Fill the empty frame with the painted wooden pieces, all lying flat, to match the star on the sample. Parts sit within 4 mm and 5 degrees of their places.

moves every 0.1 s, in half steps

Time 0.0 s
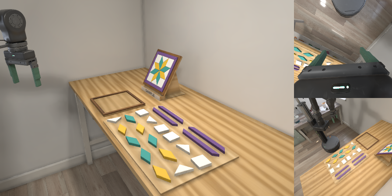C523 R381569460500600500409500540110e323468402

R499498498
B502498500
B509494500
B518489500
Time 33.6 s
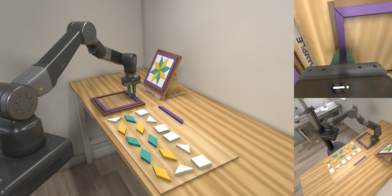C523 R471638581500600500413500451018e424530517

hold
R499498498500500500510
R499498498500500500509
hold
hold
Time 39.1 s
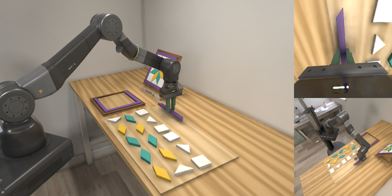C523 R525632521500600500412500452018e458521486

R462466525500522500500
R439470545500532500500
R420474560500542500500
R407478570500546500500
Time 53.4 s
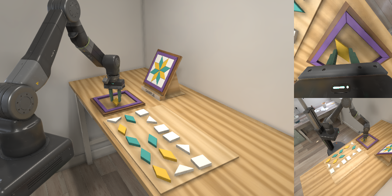C523 R449633555500600500404500527037e413505505

R499506498
R499508498
R499510498
R502508499
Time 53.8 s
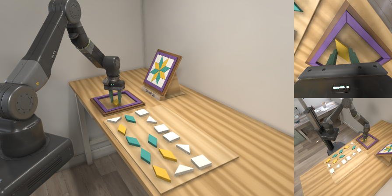C523 R449635555500600499404500527037e414506506

R500508497
R500508497
R500506497
R500504497
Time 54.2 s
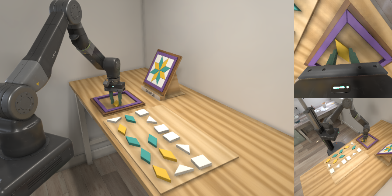C523 R449637555500600500404500527037e414508507

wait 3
R499500498500500500510
R499500498500500500509
hold
hold
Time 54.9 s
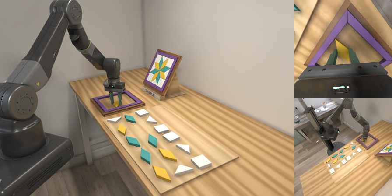C523 R450638555500600500404500527043e414508507

hold
hold
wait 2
R499482498
R501466494500500500508
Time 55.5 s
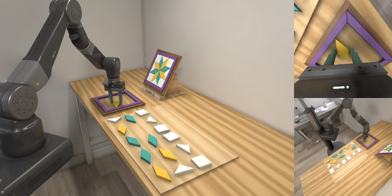C523 R449635555500600499404500527046e414507507

R508458477
R515460457501498502500
R525464430501494502500
R533466406500494500500
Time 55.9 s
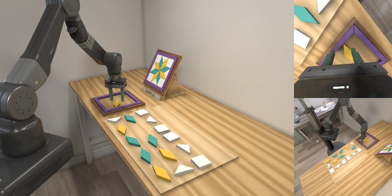C523 R454627543500600500403500524054e415499499

R539470390500494500500
R542476381500494500500
R543486379499492498500
R542492381499492498500
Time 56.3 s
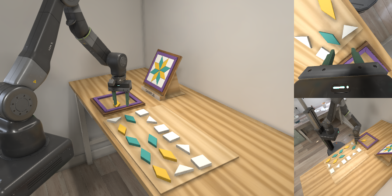C523 R463623518500600500402500519054e421489485

R542496381500494500500
R543498379500494500500
R543498379499494498500
R542500381497494500500
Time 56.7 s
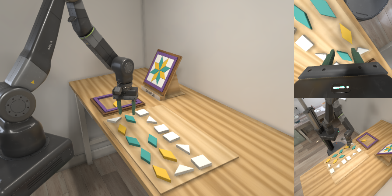C523 R472623491500600501401500515054e428485472

R542500381497492500500
R542498381499492498500
R542500381499494498500
R543502379499494498500
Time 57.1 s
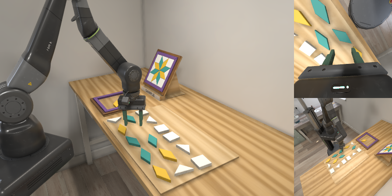C523 R481623468500600501400500510054e436484459

R543508379499494498500
R541514383497494500500
R538520396497492500500
R531524410499494498500
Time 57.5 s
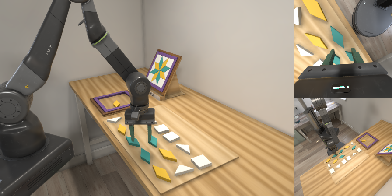C523 R490627441500600501400500504054e446486446

R523528436499496498500
R513528461500496500500
R507524483
R501518494
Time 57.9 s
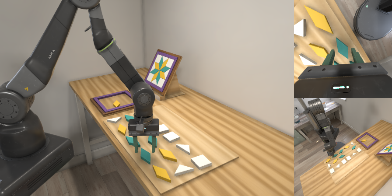C523 R493632433500600501400500502054e453490441

R498510501
R498504501
hold
R500500500
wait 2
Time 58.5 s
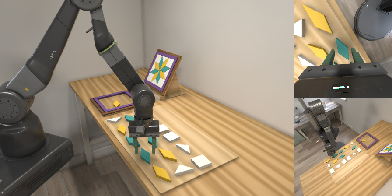C523 R493634433500600501400500502054e454491441

hold
hold
hold
R497498502
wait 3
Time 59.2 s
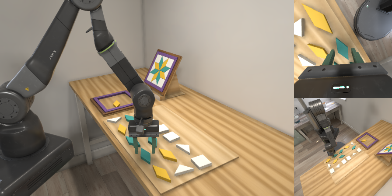C523 R493634434500600501400500502054e454491441

R498512501
R498522501
R498518501
R497510500500500500460
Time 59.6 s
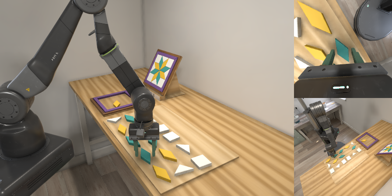C523 R493637434500600501400500502054e457494442

R497504500499500498460
R497500500499500498460
hold
R498498501500502500460
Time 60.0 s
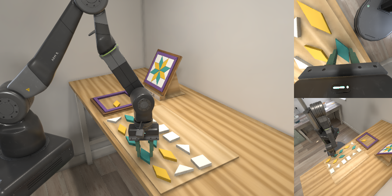C523 R493638434500600500400500502037e457494442

R500500500500502500490
R499500498500500500490
R497500500500500500490
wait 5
R497480500
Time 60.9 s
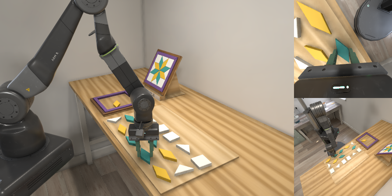C523 R493638434501600500400501503037e457494442

R497462502
R491458519500504500500
R482464540500512500500
R469470567500518500500
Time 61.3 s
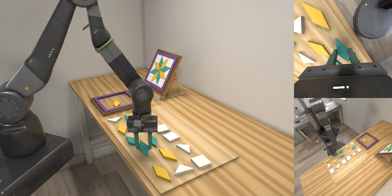C523 R491630438500600500400500507037e450488444

R461476585500522500500
R454482600500524500500
R452486607501524502500
R451492610503524500500
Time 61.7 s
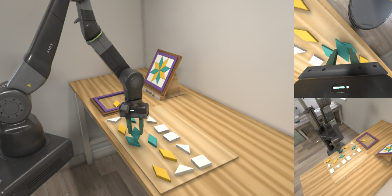C523 R482626459500600499403500524037e440485456

R451498610503524500500
R450500611501524502500
R450498611501526502500
R451498613502526499500
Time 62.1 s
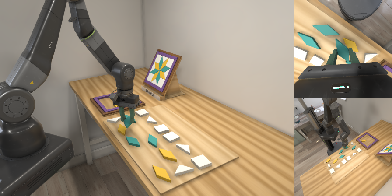C523 R473625481500600499408500540037e431485469

R451500610502524499500
R451500610501524502500
R452498611501524502500
R451500613503524500500
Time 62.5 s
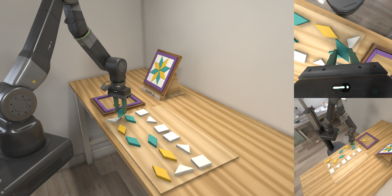C523 R461625508500600499419501558037e422487481

R450500611503524500500
R451498610501524502500
R451498610500524500500
R451504610500526500500
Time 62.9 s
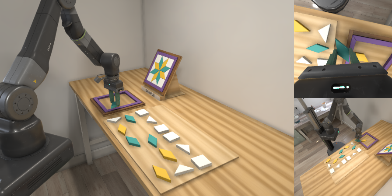C523 R451625533500600499431501572037e414492492

R452508607503526500500
R458512595503524500500
R464516580502522499500
R475518558500518500500
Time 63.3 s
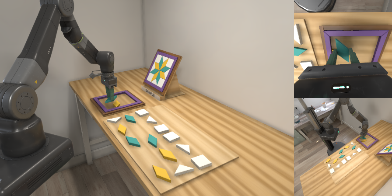C523 R442628554501600500446501584037e408500503

R484520536501512502500
R492518516503506500500
R497514502
R500508497
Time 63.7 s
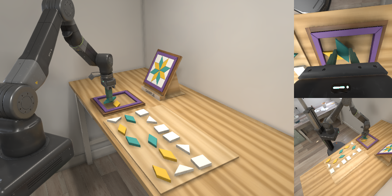C523 R439632559500600500451500587037e407504507

R502506496
R500502497
hold
hold
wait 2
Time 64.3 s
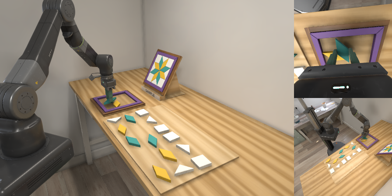C523 R439633559500600500451500587037e407505507

R502498496
hold
hold
hold
R500500500
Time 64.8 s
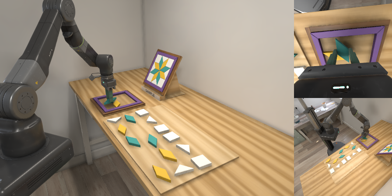C523 R440633559500600500451500587037e407505507

R500502500
R499506498
R499508498
R499510498
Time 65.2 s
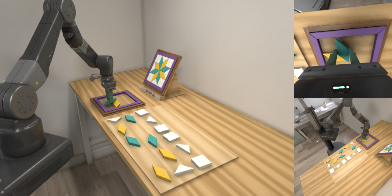C523 R440635559500600500451500587037e408505508

R500510497
R501508494
R500506493
R500506493
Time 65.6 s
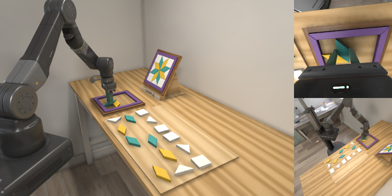C523 R440637558500600500451500587037e408507508

R499504496
R500502497
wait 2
R500500500500500500510
R500500500500500500509
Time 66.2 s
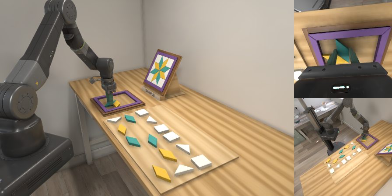C523 R440638558500600500451500587037e408507509

hold
hold
hold
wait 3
R499482498
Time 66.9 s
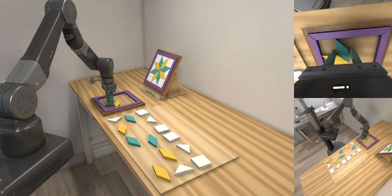C523 R440638558500600500451500587046e408507509

R501466494500502500508
R512462479500512500500
R526464461500526500500
R542466439500538500500
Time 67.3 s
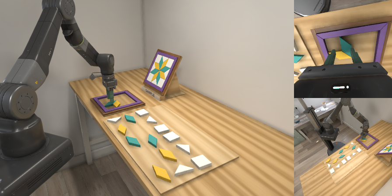C523 R443630554500600500460500591054e409501504

R556472417500548500500
R565480403500552500500
R572486398500552500500
R572496395500552500500
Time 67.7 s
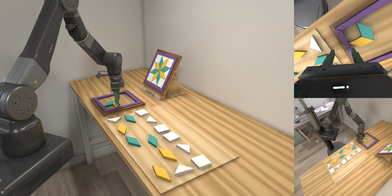C523 R457626534500600500497500600054e417494493

R571506397500552500500
R562512408499552498500
R552516422499550498500
R536520444498540501500
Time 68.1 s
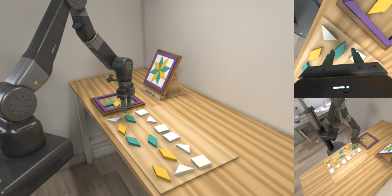C523 R470628514500600501535499594054e428493484

R523522464500528500500
R510520483499514498500
R501514494
R498508501
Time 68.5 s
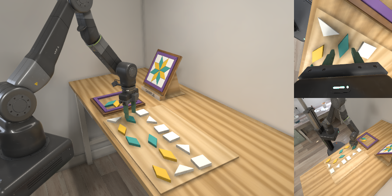C523 R474633509500600500547500588054e432495484

R499504498
R499502498
hold
hold
hold
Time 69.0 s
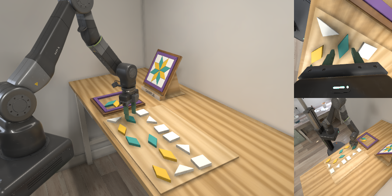C523 R474634509500600500547500588054e432496485

hold
hold
R497498500
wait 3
R497510500
R497520502
R497518502
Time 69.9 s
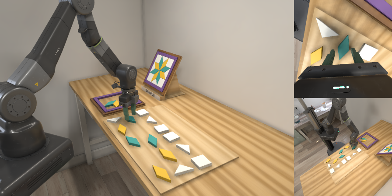C523 R473636510500600500547500588054e433497486

R498510501500500500460
R499504498500500500460
R499500498500500500460
R498498497500500500460
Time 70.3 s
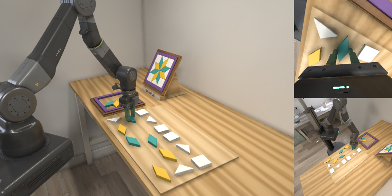C523 R473638510500600500547500588037e434498487

R499498498500500500490
R499498498502500499490
R499498498502500499490
hold
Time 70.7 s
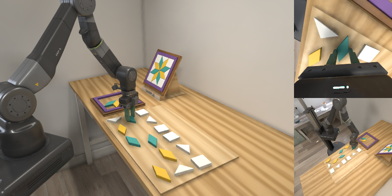C523 R473638510500600500547500588037e434498487

hold
hold
R497500500
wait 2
R499478498
R498460501500498500500
R493458517500496500500
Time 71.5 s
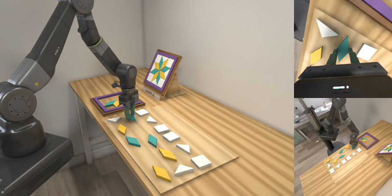C523 R473633510500600500547500588037e432495485

R487466539500494500500
R480472564500492500500
R475476585500490500500
R470482598500490500500
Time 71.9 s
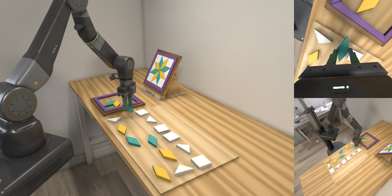C523 R470627523500600500541500591037e426495488

R469488604500490500500
R468496605500488500500
R468504605501488502500
R471512596503488500500
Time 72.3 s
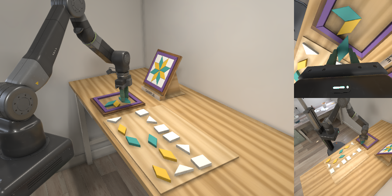C523 R464626544500600499535501594037e420501499

R476516579502490499500
R483516555500492500500
R490518534501494502500
R496518515
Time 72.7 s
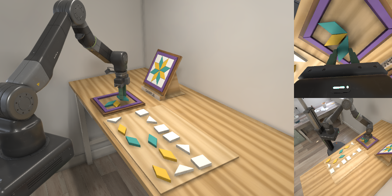C523 R459630560500600499527501596037e418509506

R498516504
R499508498502500499500
R500504497
hold
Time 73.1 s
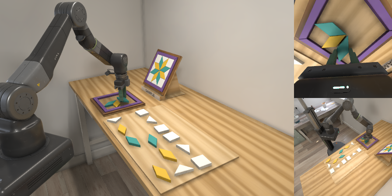C523 R459633561500600500527500596037e419510507

R499500498
hold
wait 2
R500500497
R500504497
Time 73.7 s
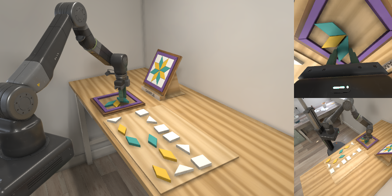C523 R459633561500600500527500596037e419510507

R500508497
R499508498
R499508498
R499510498
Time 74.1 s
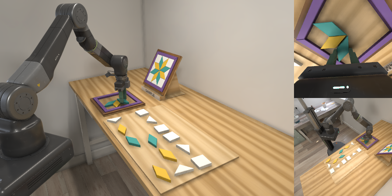C523 R459635561500600500527500596037e419511508

R498510497
R496506495
R498504494
hold
